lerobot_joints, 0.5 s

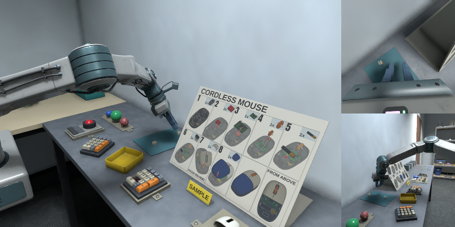R joints 43 71 70 93 77 -67 90, 709 -88 85, 41 -29 -87, -57 -82 0, 23. Torso joints 527. Camera 138 -791 505, 57 73 -38, 79 -62 -1
{"j1.pos": 43.1, "j2.pos": 71.2, "j3.pos": 69.6, "j4.pos": 92.8, "j5.pos": 77.0, "j6.pos": -66.6, "j7.pos": 89.9, "grip.pos": 21, "t1.pos": 527.5}

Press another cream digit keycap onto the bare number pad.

{"j1.pos": 35.1, "j2.pos": 77.8, "j3.pos": 67.9, "j4.pos": 80.0, "j5.pos": 75.0, "j6.pos": -59.5, "j7.pos": 75.3, "grip.pos": 21, "t1.pos": 527.6}
